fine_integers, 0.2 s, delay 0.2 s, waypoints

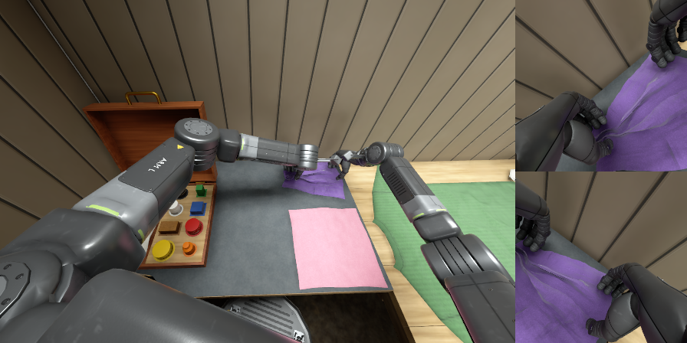R 641 -123 862, -6 14 -99, 89 46 1, 50, tips 15 14 124, 21 79 125, 4 79 125, -12 80 121, -28 82 109. L 583 28 858, 0 1 -100, -96 -29 -1, 25, tips 15 -27 124, 21 -67 125, 4 -66 125, -12 -67 122, -28 -69 109. Base. Head 18 48. Camera 75 24 1428, 62 21 -75, 31 -95 -1
64140,-12274,86171,-15691,-25712,-1276,4987,1495,1441,12427,2113,7929,12544,392,7926,12532,-1248,8038,12146,-2760,8171,10934,58313,2835,85847,-25104,18685,99,2455,1503,-2694,12416,2060,-6675,12500,415,-6622,12483,-1250,-6668,12168,-2795,-6902,10899,0,0,0,3158,8390

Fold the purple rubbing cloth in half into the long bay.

64126,-12280,86214,-15761,-25791,-1119,4975,1512,1389,12442,2112,7890,12543,388,7910,12530,-1254,8080,12160,-2759,8176,10932,58185,2583,86647,-25215,18664,272,4999,1500,-1240,12417,2062,-8135,12502,414,-8113,12483,-1251,-7863,12169,-2695,-8092,10900,-1,-1,2,3160,8388
